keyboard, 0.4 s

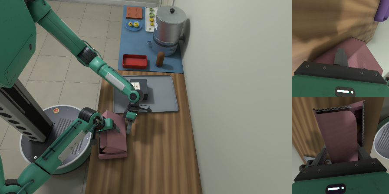R -103 929 366, 35 94 5, -93 35 -11, 85. L -7 991 401, -15 67 -72, -14 -74 -66, 0. Base. Camera 1043, 8 84 54, 100 -9 0

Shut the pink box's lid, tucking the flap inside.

R> a8 r9 s1 l2 x18
